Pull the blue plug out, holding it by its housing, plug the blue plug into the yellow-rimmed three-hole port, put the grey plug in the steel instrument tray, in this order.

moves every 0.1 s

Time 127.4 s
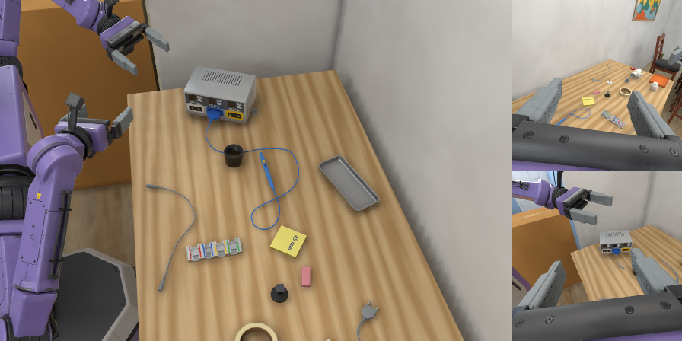C549 R423687454518531594598492484094e396728344 L440690503575514436435511425094e329679586

hold
R500497500 L500497500
R500491500e500491500 L500491500e500491500
R500484500e500483500 L500483500e500483500
R500480500e499480500 L500480500e500479501
R499483500e499483500 L499483500e500482501
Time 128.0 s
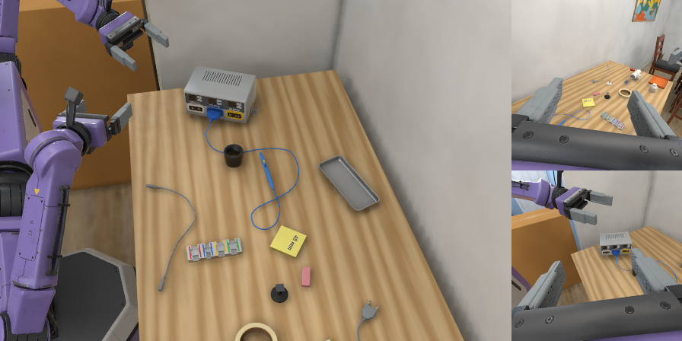C549 R423684454518531594598493484094e396724344 L440687503575514436435511425094e329675586

hold
R500496500 L500496500
hold
hold
hold
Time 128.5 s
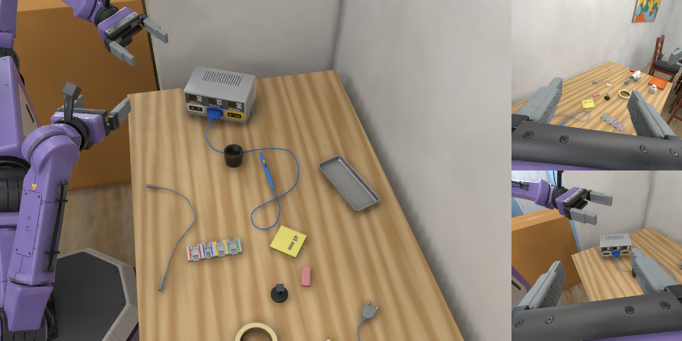C549 R423681454518531593598493484094e396722344 L440684503576514436435511425094e329673586

hold
B503500496
B513500484
B527499465
L505502500 B540498448
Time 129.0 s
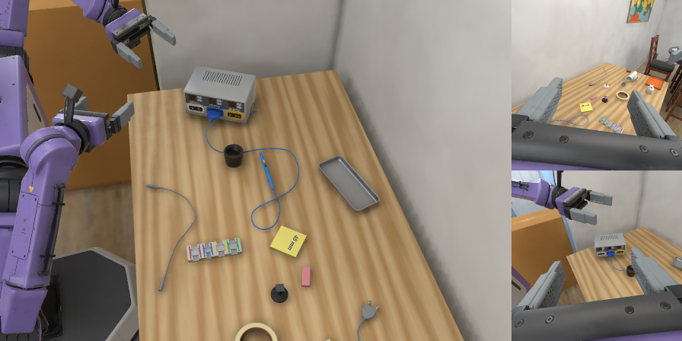C549 R426680451522531593597492479094e396722343 L445683500573513433431511428094e340672588

R507502500 B547497439
B549497438
B545498443
B536498455
B522499472
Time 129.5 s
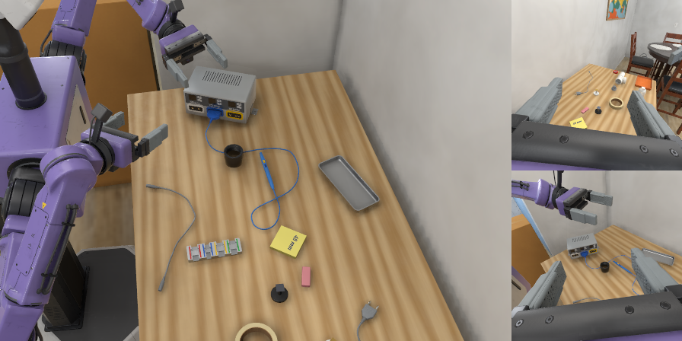C549 R447681437541531586591493459094e392722338 L476684481556514418417511445094e388672590

B509500494
L495498502 B506500515
B512500531
R501500503 L501500503 B520501545
B527501558
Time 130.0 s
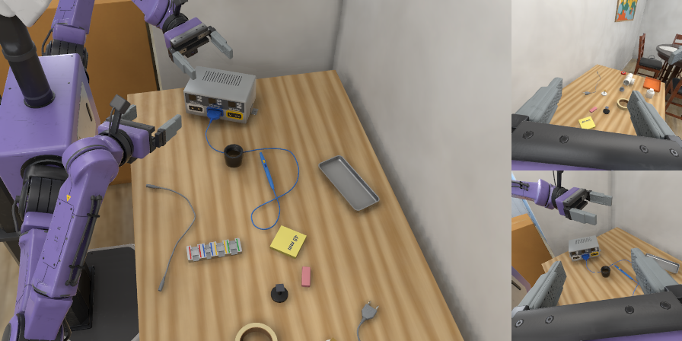C549 R454681446534530589594492467094e406722341 L480683492563514424423511438094e387672592

L506502502 B531502567
B533502572
L497499502 B533502574
B532502569
B528502562
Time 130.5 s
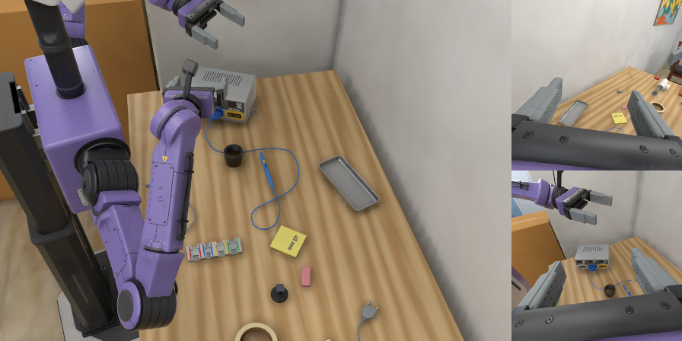C549 R475681474510531595599493492094e453721359 L487684525580514442441511420094e372673598

B523501550
B516501535
B509500519
L498498497
R498499497
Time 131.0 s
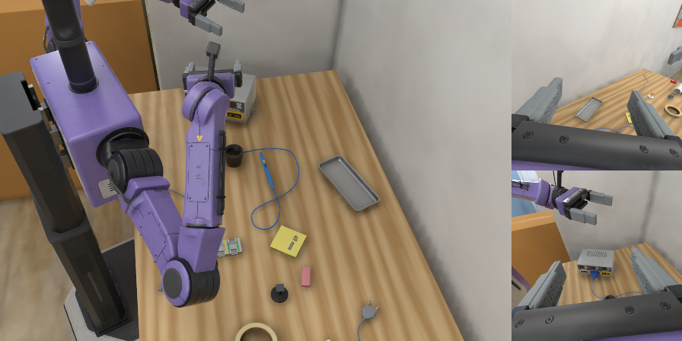C549 R480681485502531595600493501094e472721371 L488684537585514449448511415094e365673599

hold
hold
hold
hold
hold
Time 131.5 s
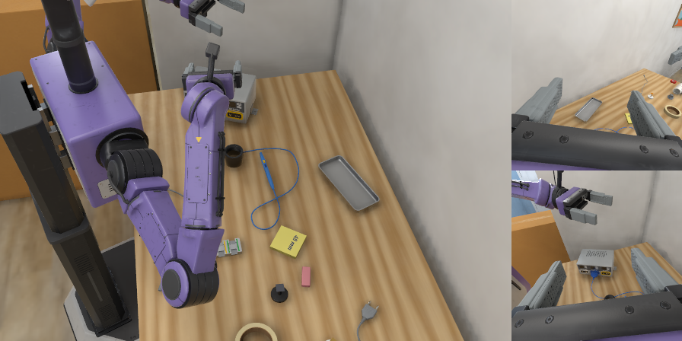C549 R480681484502531595600493500094e472722371 L488684536585514449448511415094e365673599

L499501500
L498508501504503502500
L496516502508506504500
L494524503513509506500
L492529504516511508500
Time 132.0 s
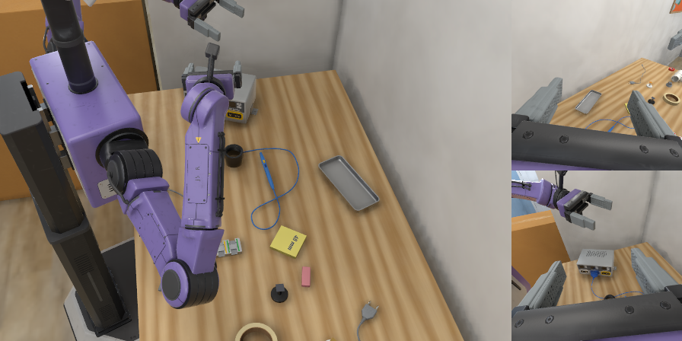C549 R480681484502531595600493500094e472722371 L487689536581522446442516420094e365674600

L492532505518513509500
L491533505519513509500
L491534505520513509500
L491534505520513509500
L491532505520513510500
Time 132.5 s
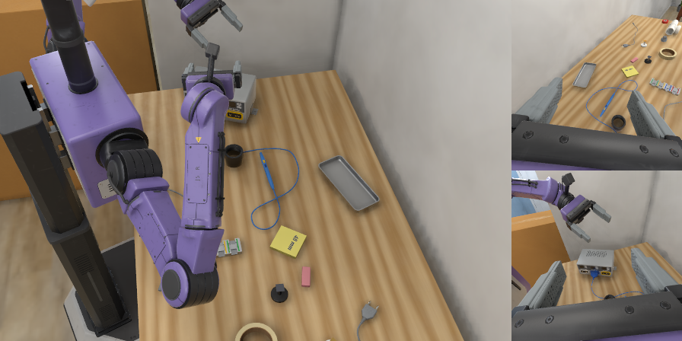C549 R480681484502531595600493500094e472722371 L484701538568544442428526435094e367673600

L491532506519514510500e514494497
L491531506519514510500e515493496
L491531507519514510500e516493495
L491531507520513509500e516490493
L490530507520513509500
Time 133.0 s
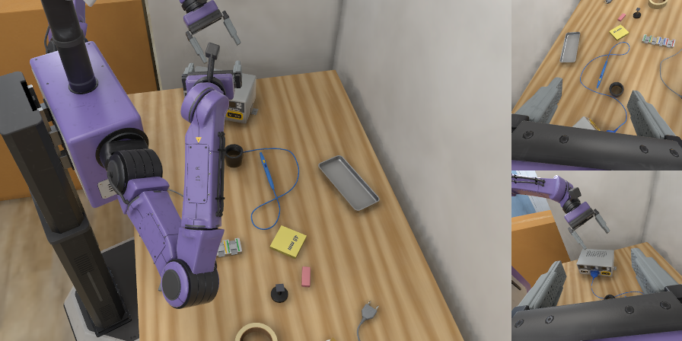C549 R480681484502531595600493500094e472722371 L480714541548569446413529460094e373670598

L490530507520513509500
L490530507519513509500
L491530508519513509500
L491530509519513510500
L491530509520513510500
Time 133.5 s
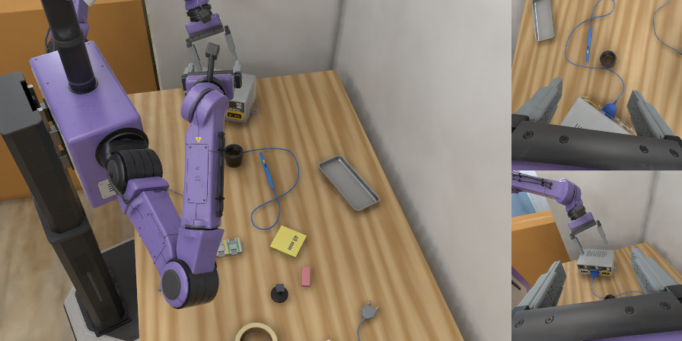C549 R480681484502531595600493500094e472722371 L476726544529586459404525484094e380665594

L491530509520513510500
L490531509520514509500e523491485
L490532510519514509500
L491533510519513509500
L491535511519513509500
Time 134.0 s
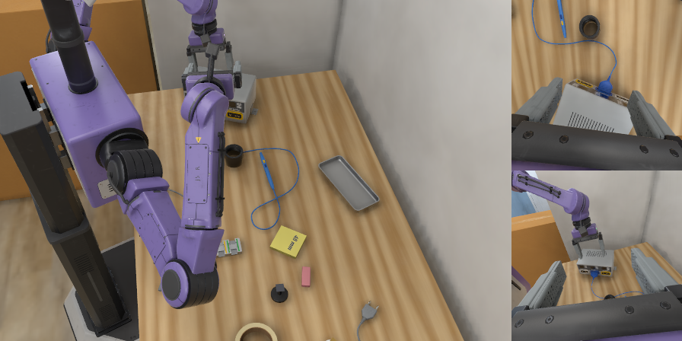C549 R480681484502531595600493500094e472722371 L472738547513597478401515505094e390661588

L491539510519513509500
L491542510518512508500e529497482
L493538507514509506500e526501487
L495532505509506504500
L497520503
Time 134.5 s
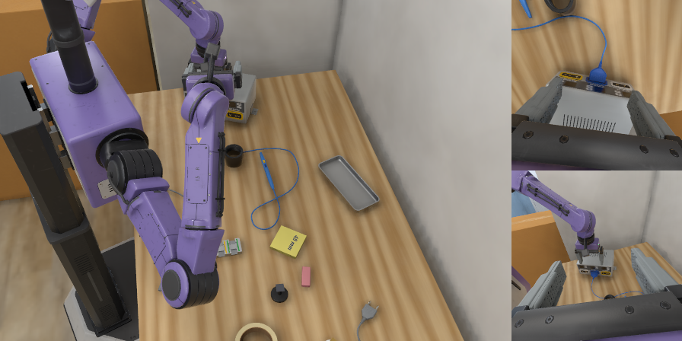C549 R480681484502531595600493500094e472722371 L469754551500600499402501522094e400660582

hold
hold
hold
hold
L500507500500500500495
L500514501500500500486
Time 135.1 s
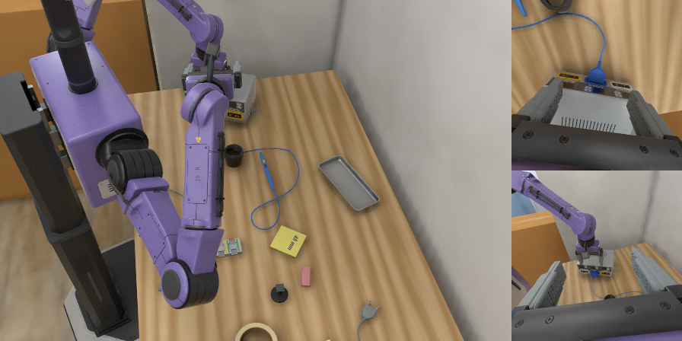C549 R480681484502531595600493500094e472722371 L469756551500600500403500523089e402661581

L500526502
L499534503500501500490
L499541504e518514504
L499543505500501500491e519516504
L499544505e520518504
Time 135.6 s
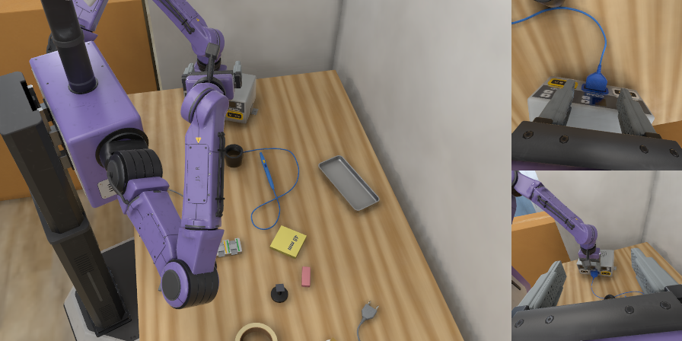C549 R480681484502531595600493500094e472722371 L469769552500600500403500523061e408665582

L499544505500500500497e520517502
L499539504e519516501
L499534504e516514500
L500526503e513512500
L500520503
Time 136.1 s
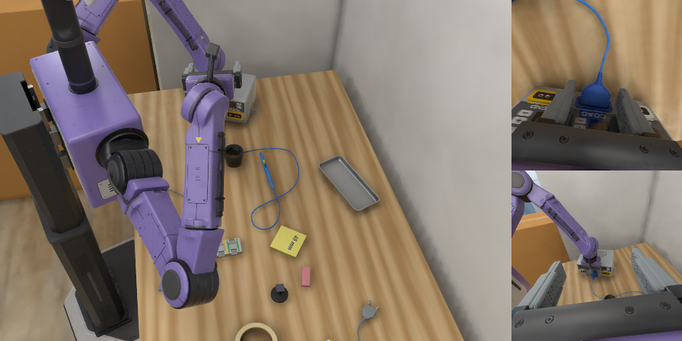C549 R480681484502531595600493500094e472722371 L469783554499600500403499523058e415671583

L500512502
hold
hold
L500500500500500499460
L500500500500500499460
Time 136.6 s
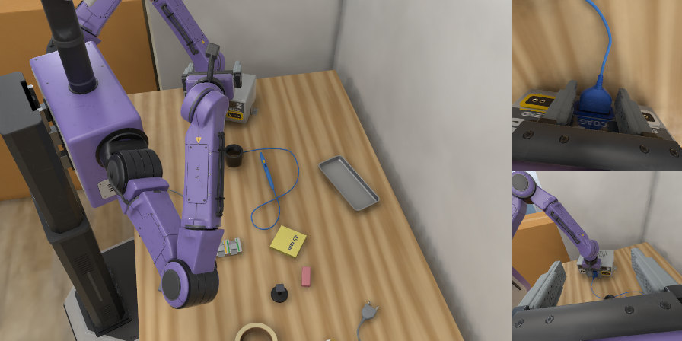C549 R480681484502531595600493500094e472722371 L469787554500600500403500523042e417673583

L500500501500500500460
hold
hold
hold
L499500496
L498500491
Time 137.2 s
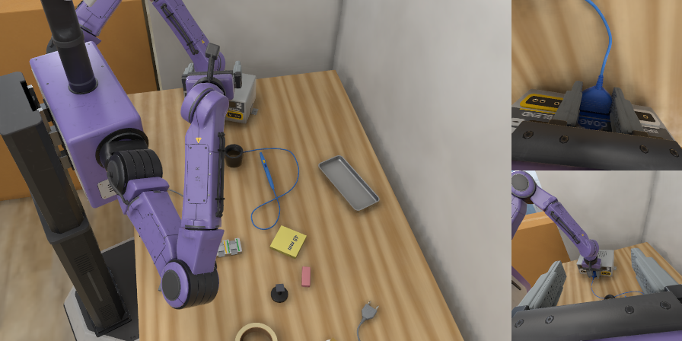C549 R480681484502531595600493500094e472722371 L469787554500600500403500523041e417673583

L496500486
L495500481
L494500475
L497499472
L510499475e512505491
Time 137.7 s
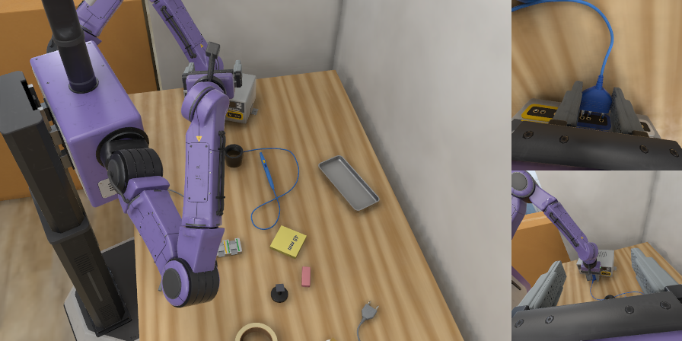C549 R480681484502531595600493500094e472722371 L468787548500600500403500523041e419671579

L525500483
L537501487
L541501490
L535500496
L525499503
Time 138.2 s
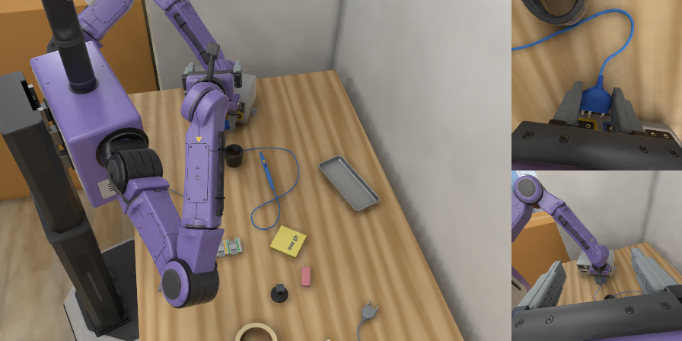C549 R480681484502531595600493500094e472722371 L480787543499600500403499523041e426676575

L514499507
hold
hold
hold
hold
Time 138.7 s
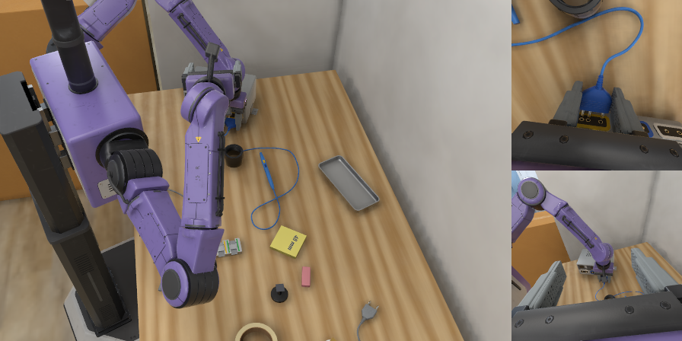C549 R480681484502531595600493500094e472722371 L484787545500600500403500524041e427678575

L500500501
L501500502
L501500505
L502500506e499503505
L502500508e498503507
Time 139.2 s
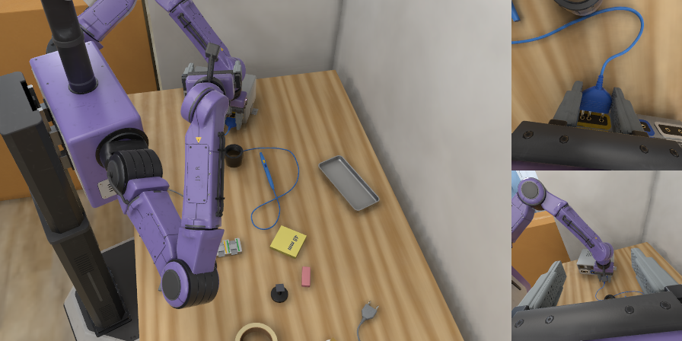C549 R480681484502531595600493500094e472722371 L484787546500600500403500523041e427678576

L502500509e498503507
L502500510e498502506
L503500511e498502505
L503500512e498502505
L504500512e498502504
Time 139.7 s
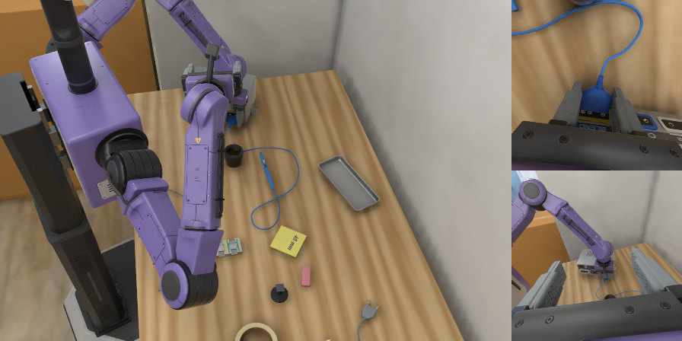C549 R479681483502531595600493500094e471722371 L485787549500600499403500524041e426679578

L503500511
L503500511
L503500511
L503500510502500499500
L502500508
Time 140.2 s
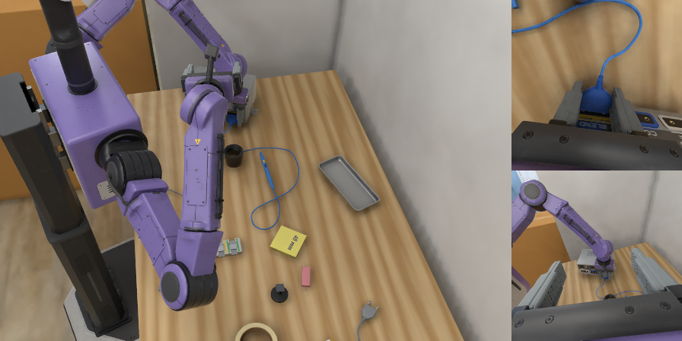C549 R479681483502530595600493500094e471722371 L485787549499600498403500524041e426680579

L501500505
L501500502
L500500500
hold
L500500500
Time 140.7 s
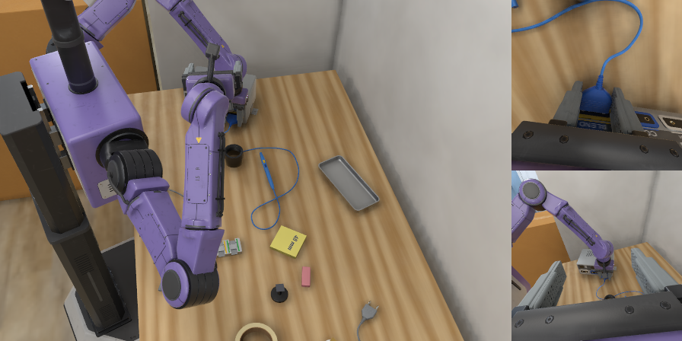C549 R480681484502531595600493500094e472722371 L485787549500600500403500524041e426679578

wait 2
L501500502
L501500505
L502500507
L503500510
L503500512
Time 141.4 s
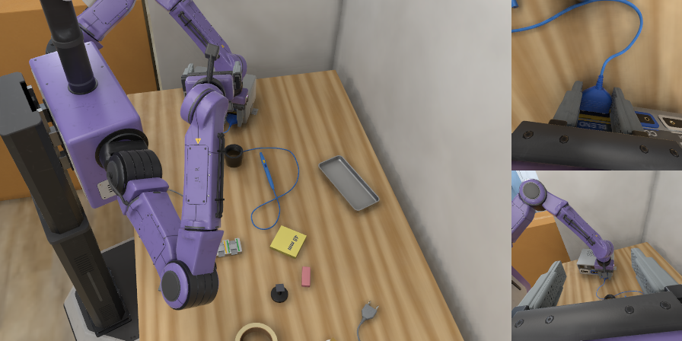C549 R479681483502531595600493500094e472722371 L485787549500600499403500524041e426679578

L504500513
L504500514
L503500511
L502500506
L501500503
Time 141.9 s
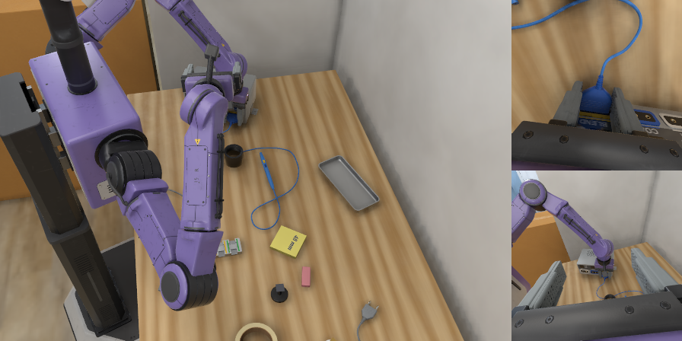C549 R479681483502530595600492500094e471722371 L485787550500600499403500524041e426680579

L500500499
L499500497
L499500496
hold
hold
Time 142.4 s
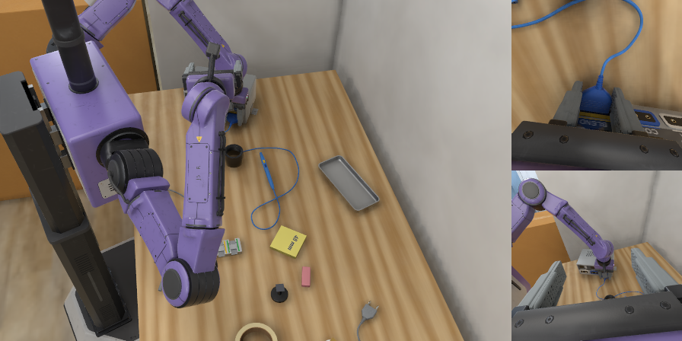C549 R480681484502531595600493501094e472722371 L485787550500600500403500523041e426679577

hold
R505503494499501500500 L500500498
R512508488498502501500e492507497 L500500499500500500519
R524515478496504502500
R535521471495505503500 L500499499
R543527465493506503500 L498494495e498498502
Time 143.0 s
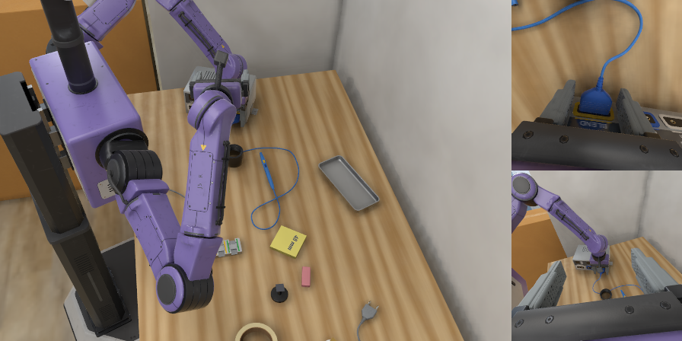C549 R486684479505534594600494497094e468726370 L485787550500600500403500524060e426679577

R548530461492506503500 L497489489
R550532458491507503500 L495481481
R550533456491508504500 L493475474499499500506
R550534456491508504500 L493469470496495500500
R550534456491508504500 L493466469492490500510
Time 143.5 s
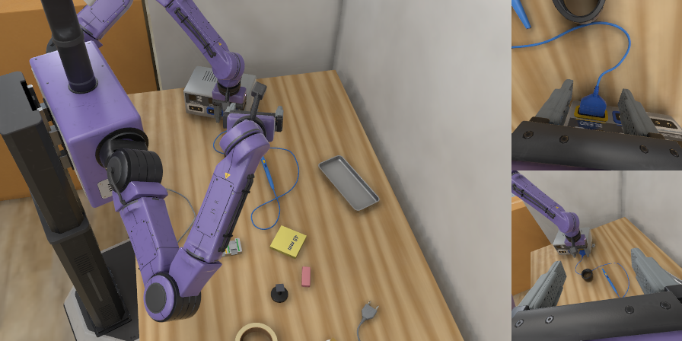C549 R505697463511544589599498489094e462733368 L483780542500600499403500522066e424674575

R549535456491508504500 L495466472489485500500e484487505
R549535456490508504500 L497468477486482499506
R548535455490509504500 L499472482485481499500
R547535454490509504500 L500474485485481499506
R546537453490509504500 L501476486485481500500
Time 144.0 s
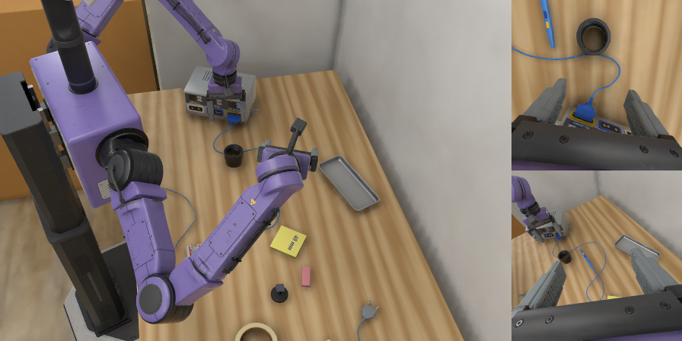C549 R525710446517555582598502478094e459733367 L482767533504598482400504499084e417670578

R545538453489509504500 L501477487485481500506
R544539452489509504500e500487497 L501477487485481500500
R543539452489509504500 L501477488486481500504
R541540451489510505500 L501479489487483499500
R540540450489510505500 L501482491489485499500
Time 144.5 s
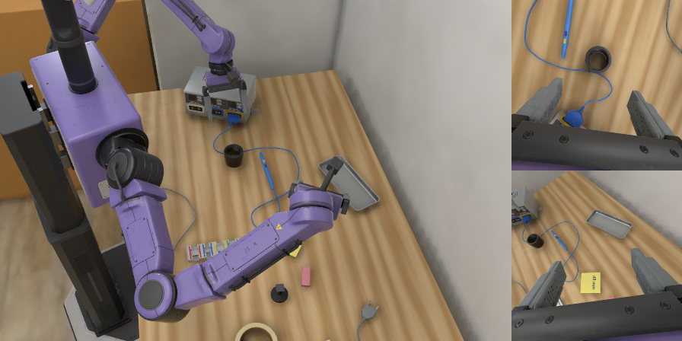C549 R542726427523566571594504467094e459729366 L483758528511593466404502473094e411668582

R538542450489510505500 L501488494492490500500e491501509
R537542450488510504500
R534544449488511505500
R533544448487511505500
R530545447487511505500
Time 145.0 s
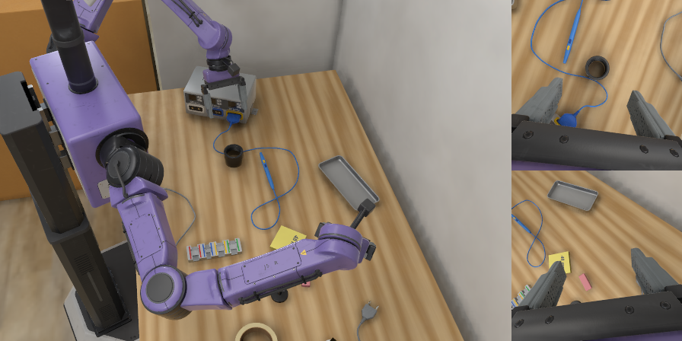C549 R557743407526578557588504454094e462725367 L483755527515591460407500464094e409668585

R528546447487511505500
R525548450488510504500
R524550455489510504500 L500500500
R520552465490508503500
R517551476492507502500
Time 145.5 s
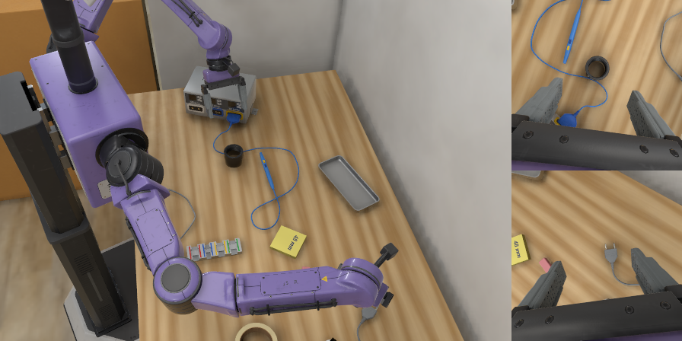C549 R567762388527587541581502442094e468721369 L483755527515591460407500464094e409668585

R513544488
R509533496
R505520500498501500500
hold
hold
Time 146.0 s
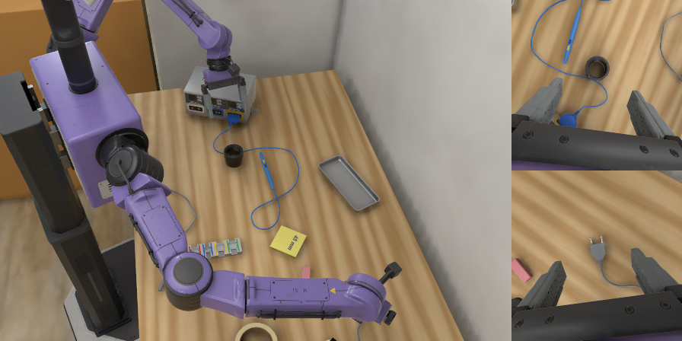C549 R570775386527589536579500439094e471720371 L483755526515591460407500464094e409668585

hold
R500500500
hold
R501503501500500500488
R502509503
R504519506500500500479
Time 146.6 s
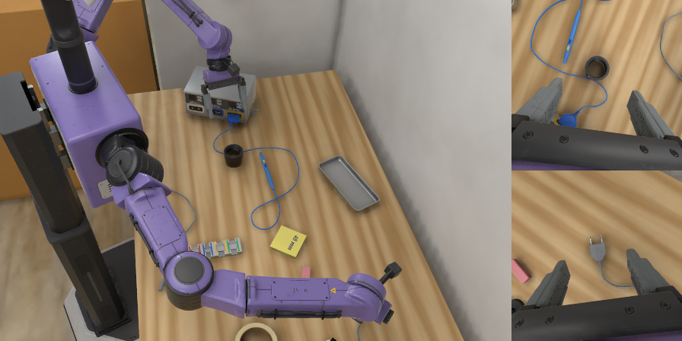C549 R570775386528589536579500439082e472720371 L483755526515591460407500464094e409668585

R507530509
R508536510500500500496
R509536511
R508531510
R507524509
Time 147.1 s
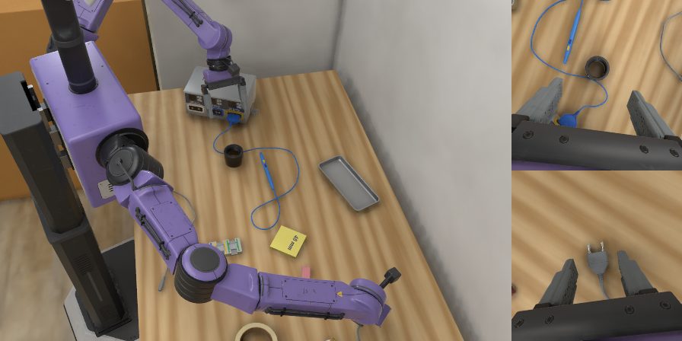C549 R573787389527589536579500439059e477718374 L483755527515591460407500464094e409668585

R505517506
hold
hold
hold
R500500500500500500460
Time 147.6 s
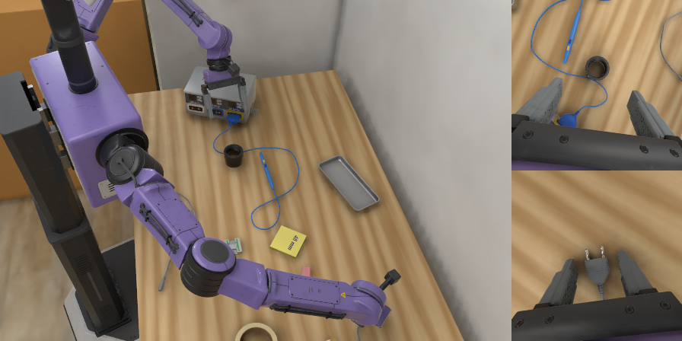C549 R575793391527589536579500439059e480717376 L483755527515591460407500464094e409668585

R500500501500500500460
R500500501500500500460
R500500500500500500490
R500500500500500500490
R500500500500500500490
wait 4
R500492501
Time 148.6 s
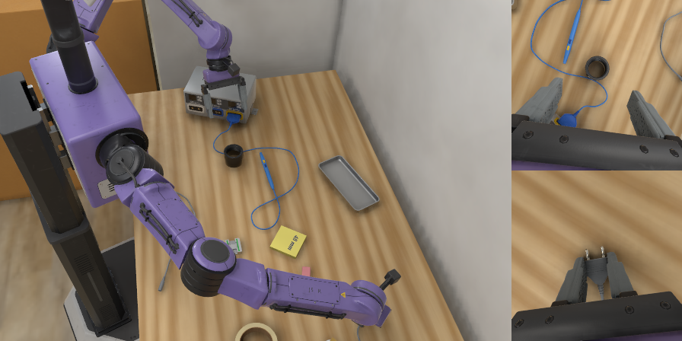C549 R575793391527589536579500439031e481716376 L483755527515591460407500464094e409668585

R500483502500498500500
R500469510500495500500
R500460521500492500500
R501461539500488500500
R503468553500485500500
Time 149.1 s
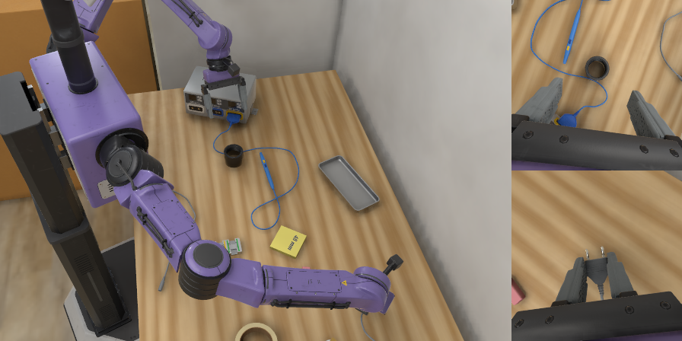C549 R575784395526589537582500443031e479716375 L483755526515591460407500464094e409668585

R503477564500482500500
R503483569501481500500
R502488571501481500500
R501491571501481500500
R499494571500481500500
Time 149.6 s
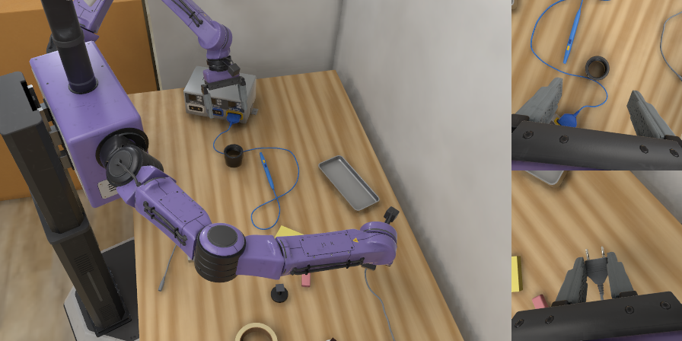C549 R576775423515589543594500467031e487710382 L483755526515591460407500464094e409668585

R498496571500481500500e525491528
R497499571500481500500e525493531
R496501571500481500500e525494534
R495502571501481500500
R494503571501481500500
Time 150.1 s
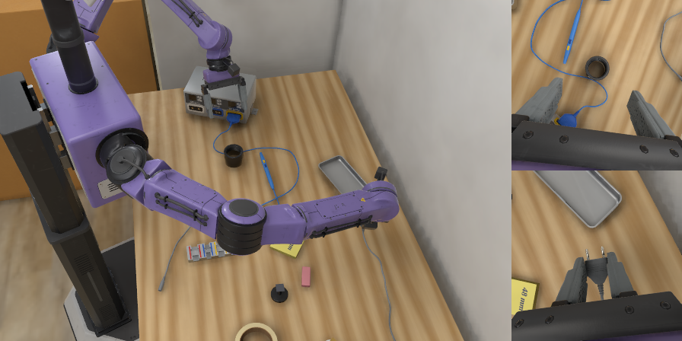C549 R574774451503589545600500493031e497707395 L483755526515591460407500464094e409668585

R494504571501481500500
R494505571500481499500
R494505571500481499500
R494505570500482499500
R494505567501482500500
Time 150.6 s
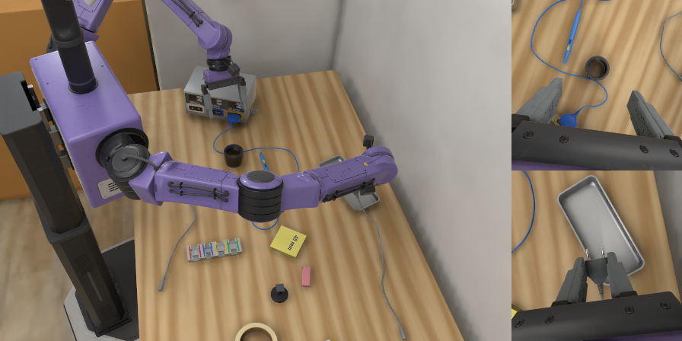C549 R572776476492589545599500517031e506707414 L483755527515591460407500464094e409668585

R494505562501484500500
R495504551501487500500
R497503538500490499500
R498501522
hold
